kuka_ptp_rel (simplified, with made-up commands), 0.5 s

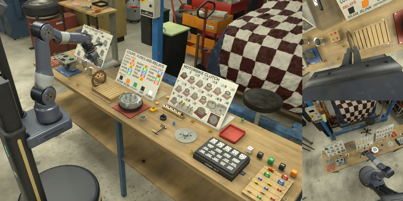R joints -13 18 92 0 50 16, 518 106 228, 34 8 -94, -4 -99 -10, 8. Torso joints 528. Base. Camera -509 -1438 1099, 60 59 -55, 70 -72 0

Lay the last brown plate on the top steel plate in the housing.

PTP_REL {A1 -2.12, A2 16.10, A3 -18.55, A4 -0.24, A5 21.21, A6 -0.72}
GRIP(12.6)
